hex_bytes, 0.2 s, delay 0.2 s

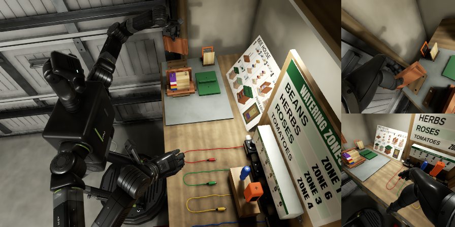R -96 757 335, -16 87 47, 95 0 32, 96, tips 15 -12 123, 21 106 124, 4 106 125, -13 107 122, -28 104 102. L -47 769 1072, 0 100 0, -44 0 -90, 11, tips 15 -33 124, 23 -59 125, 6 -58 125, -10 -42 56, -22 -42 51. Base. Camera 1015, -8 81 58, 100 9 0

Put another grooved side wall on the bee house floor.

8008008008008008000008008008008008008008008008008008008008008008008B18AE7DB8037FCAFCFFF800800800800800800800800800800800800800800800800800800
